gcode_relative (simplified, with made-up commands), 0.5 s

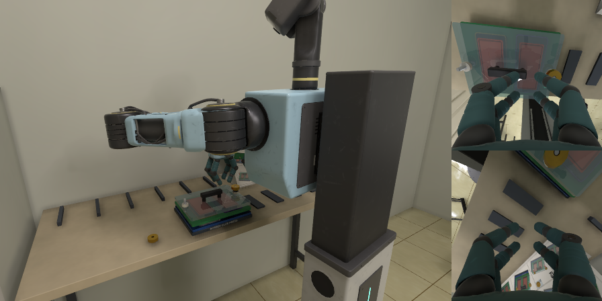R 346 -116 919, 0 0 -100, 87 49 0, 22, tips 18 -19 131, 19 19 131, -19 19 131, -19 -19 131. L 330 63 932, 0 -1 -100, -4 -100 1, 22, tips 18 19 131, 19 -19 131, -19 -19 131, -19 19 131. Base. Camera -348 529 1267, 78 -56 -27, -59 -81 -1

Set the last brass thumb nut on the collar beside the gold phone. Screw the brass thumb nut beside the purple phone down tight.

T1 G91 G1 X-9.3 Y53.3 Z-2.9 A-0.2 B-0.1 C20.5 S22.1
T2 G91 G1 X0.2 Y115.7 Z-11.5 A-0.2 B0.2 C9.8 S22.0
